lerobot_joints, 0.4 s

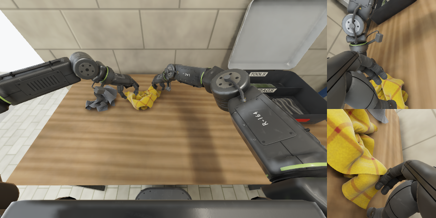R joints 87 1 -122 40 -47 28 129, 690 28 40, 25 -7 -96, 39 92 4, 30, tips 13 18 104, 20 61 105, 5 61 105, -9 34 56, -18 33 50. L joints 90 58 -90 110 96 -49 -10, 507 148 167, 3 -5 -100, -51 86 -5, 35, tips 12 -16 105, 20 -63 105, 5 -63 105, -8 -34 55, -18 -32 50. Torso joints 706. Base. Head 0 52. Camera 130 2 549, 61 0 -79, 0 -100 0
{"right_j1.pos": 86.7, "right_j2.pos": 1.0, "right_j3.pos": -121.7, "right_j4.pos": 39.8, "right_j5.pos": -47.1, "right_j6.pos": 28.1, "right_j7.pos": 129.0, "right_grip.pos": 38, "right_thumb_x.pos": 12.6, "right_thumb_y.pos": 17.9, "right_thumb_z.pos": 104.5, "right_index_x.pos": 19.9, "right_index_y.pos": 60.7, "right_index_z.pos": 105.3, "right_middle_x.pos": 5.3, "right_middle_y.pos": 61.0, "right_middle_z.pos": 105.0, "right_ring_x.pos": -8.6, "right_ring_y.pos": 33.9, "right_ring_z.pos": 55.7, "right_little_x.pos": -18.2, "right_little_y.pos": 32.8, "right_little_z.pos": 50.1, "left_j1.pos": 89.5, "left_j2.pos": 58.2, "left_j3.pos": -90.4, "left_j4.pos": 110.1, "left_j5.pos": 95.5, "left_j6.pos": -49.5, "left_j7.pos": -10.0, "left_grip.pos": 43, "left_thumb_x.pos": 12.5, "left_thumb_y.pos": -15.7, "left_thumb_z.pos": 104.6, "left_index_x.pos": 19.7, "left_index_y.pos": -63.3, "left_index_z.pos": 105.2, "left_middle_x.pos": 5.4, "left_middle_y.pos": -62.6, "left_middle_z.pos": 105.1, "left_ring_x.pos": -8.4, "left_ring_y.pos": -34.1, "left_ring_z.pos": 55.2, "left_little_x.pos": -18.0, "left_little_y.pos": -32.5, "left_little_z.pos": 49.8, "t1.pos": 705.9, "forward.pos": 0.0, "left.pos": 0.0, "turn_left.pos": 0.0, "pan.pos": 0.0, "tilt.pos": 52.0}

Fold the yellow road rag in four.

{"right_j1.pos": 84.7, "right_j2.pos": -0.7, "right_j3.pos": -120.9, "right_j4.pos": 36.4, "right_j5.pos": -46.8, "right_j6.pos": 28.7, "right_j7.pos": 127.4, "right_grip.pos": 38, "right_thumb_x.pos": 12.5, "right_thumb_y.pos": 17.8, "right_thumb_z.pos": 104.5, "right_index_x.pos": 19.9, "right_index_y.pos": 60.6, "right_index_z.pos": 105.3, "right_middle_x.pos": 5.3, "right_middle_y.pos": 61.1, "right_middle_z.pos": 105.0, "right_ring_x.pos": -8.7, "right_ring_y.pos": 34.0, "right_ring_z.pos": 55.9, "right_little_x.pos": -18.0, "right_little_y.pos": 32.9, "right_little_z.pos": 50.0, "left_j1.pos": 89.5, "left_j2.pos": 58.2, "left_j3.pos": -90.4, "left_j4.pos": 110.0, "left_j5.pos": 95.5, "left_j6.pos": -49.5, "left_j7.pos": -10.0, "left_grip.pos": 43, "left_thumb_x.pos": 12.6, "left_thumb_y.pos": -15.2, "left_thumb_z.pos": 104.5, "left_index_x.pos": 19.7, "left_index_y.pos": -63.4, "left_index_z.pos": 105.1, "left_middle_x.pos": 5.5, "left_middle_y.pos": -62.5, "left_middle_z.pos": 105.1, "left_ring_x.pos": -8.4, "left_ring_y.pos": -34.1, "left_ring_z.pos": 54.7, "left_little_x.pos": -17.8, "left_little_y.pos": -32.4, "left_little_z.pos": 49.8, "t1.pos": 705.9, "forward.pos": 0.0, "left.pos": -0.2, "turn_left.pos": 0.0, "pan.pos": 0.0, "tilt.pos": 51.9}
